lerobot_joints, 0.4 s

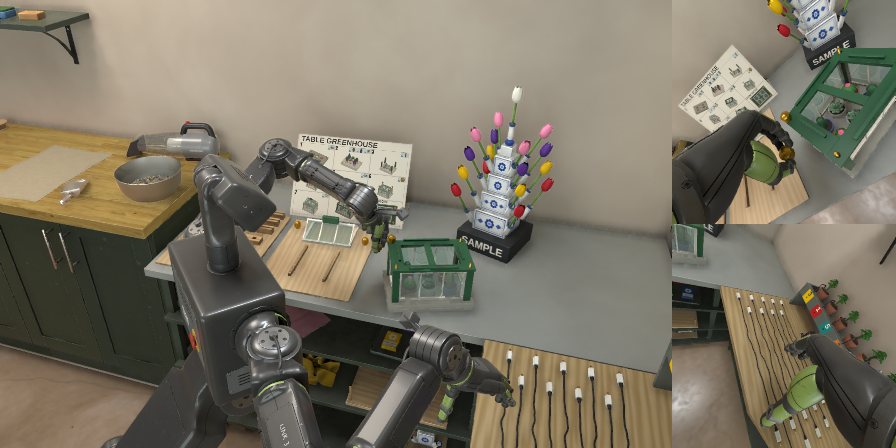R joints 90 105 -62 127 -88 78 -156, 333 -419 254, 0 0 -100, 100 0 0, 96, tips 15 -12 123, 21 106 124, 4 106 125, -13 107 122, -28 104 102. L joints 111 36 -104 110 71 -97 113, 496 182 189, 0 0 -100, -74 -67 0, 17, tips 15 -29 124, 24 -61 125, 6 -62 125, -10 -42 56, -22 -42 51. Torso joints 367. Base. Camera -181 -924 1065, 38 76 -53, 89 -45 -1
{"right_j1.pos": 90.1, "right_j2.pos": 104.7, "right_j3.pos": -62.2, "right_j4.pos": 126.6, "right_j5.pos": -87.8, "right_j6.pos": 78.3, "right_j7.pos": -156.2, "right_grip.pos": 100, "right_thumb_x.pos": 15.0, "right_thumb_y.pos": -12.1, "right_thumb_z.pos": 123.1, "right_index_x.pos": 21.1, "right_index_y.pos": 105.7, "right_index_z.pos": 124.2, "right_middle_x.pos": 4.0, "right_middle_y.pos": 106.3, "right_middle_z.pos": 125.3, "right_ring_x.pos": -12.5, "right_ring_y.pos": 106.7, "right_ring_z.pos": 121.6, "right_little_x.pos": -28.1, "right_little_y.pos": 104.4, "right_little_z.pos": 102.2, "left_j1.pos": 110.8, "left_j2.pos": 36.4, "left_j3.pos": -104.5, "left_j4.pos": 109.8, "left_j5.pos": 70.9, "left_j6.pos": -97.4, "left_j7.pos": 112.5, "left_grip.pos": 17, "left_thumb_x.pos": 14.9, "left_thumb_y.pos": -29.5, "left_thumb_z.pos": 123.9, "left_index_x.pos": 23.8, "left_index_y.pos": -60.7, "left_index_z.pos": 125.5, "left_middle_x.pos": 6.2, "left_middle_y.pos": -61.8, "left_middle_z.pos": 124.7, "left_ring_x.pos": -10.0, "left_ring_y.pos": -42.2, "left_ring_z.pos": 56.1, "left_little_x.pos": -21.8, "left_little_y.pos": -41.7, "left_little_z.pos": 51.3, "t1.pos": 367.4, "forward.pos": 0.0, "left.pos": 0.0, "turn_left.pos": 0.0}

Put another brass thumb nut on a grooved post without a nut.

{"right_j1.pos": 90.2, "right_j2.pos": 104.6, "right_j3.pos": -62.0, "right_j4.pos": 126.5, "right_j5.pos": -87.7, "right_j6.pos": 78.5, "right_j7.pos": -156.2, "right_grip.pos": 100, "right_thumb_x.pos": 14.9, "right_thumb_y.pos": -12.0, "right_thumb_z.pos": 123.1, "right_index_x.pos": 21.1, "right_index_y.pos": 105.6, "right_index_z.pos": 124.3, "right_middle_x.pos": 3.9, "right_middle_y.pos": 106.3, "right_middle_z.pos": 125.3, "right_ring_x.pos": -12.6, "right_ring_y.pos": 106.7, "right_ring_z.pos": 121.6, "right_little_x.pos": -28.2, "right_little_y.pos": 104.3, "right_little_z.pos": 102.2, "left_j1.pos": 113.0, "left_j2.pos": 23.6, "left_j3.pos": -106.6, "left_j4.pos": 96.5, "left_j5.pos": 80.7, "left_j6.pos": -103.6, "left_j7.pos": 125.6, "left_grip.pos": 2, "left_thumb_x.pos": 16.0, "left_thumb_y.pos": -39.6, "left_thumb_z.pos": 121.4, "left_index_x.pos": 22.7, "left_index_y.pos": -55.0, "left_index_z.pos": 123.7, "left_middle_x.pos": 6.1, "left_middle_y.pos": -57.5, "left_middle_z.pos": 122.9, "left_ring_x.pos": -10.1, "left_ring_y.pos": -42.4, "left_ring_z.pos": 55.8, "left_little_x.pos": -21.3, "left_little_y.pos": -40.9, "left_little_z.pos": 51.6, "t1.pos": 366.5, "forward.pos": 0.0, "left.pos": 0.0, "turn_left.pos": 0.0}
